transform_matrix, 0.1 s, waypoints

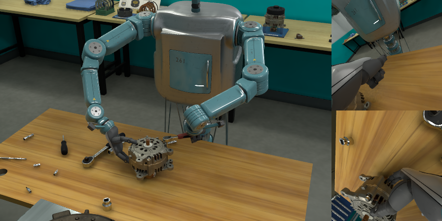R 573 -71 94, 12 99 0, 1 0 -100, 80, tips 20 -1 125, 22 94 125, 3 94 125. L 477 152 103, -5 15 -99, 80 60 5, 0, tips 54 -100 78, 24 -43 56, 5 -40 53. Base. Camera 1671 512 958, -81 -33 -48, -38 93 -1
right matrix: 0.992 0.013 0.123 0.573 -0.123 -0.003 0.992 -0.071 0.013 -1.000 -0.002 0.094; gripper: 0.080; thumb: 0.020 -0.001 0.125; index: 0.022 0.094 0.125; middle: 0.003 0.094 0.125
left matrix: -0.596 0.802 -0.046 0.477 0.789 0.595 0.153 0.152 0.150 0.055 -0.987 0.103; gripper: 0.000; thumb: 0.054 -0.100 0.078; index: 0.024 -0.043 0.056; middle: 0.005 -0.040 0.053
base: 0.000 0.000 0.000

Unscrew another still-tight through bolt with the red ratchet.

right matrix: 0.991 0.002 0.132 0.572 -0.132 0.003 0.991 -0.066 0.001 -1.000 0.003 0.093; gripper: 0.065; thumb: 0.025 0.056 0.114; index: 0.020 0.059 0.122; middle: 0.003 0.075 0.123
left matrix: -0.862 0.495 -0.110 0.442 0.480 0.866 0.139 0.115 0.164 0.068 -0.984 0.102; index: 0.023 -0.048 0.055; middle: 0.005 -0.046 0.052
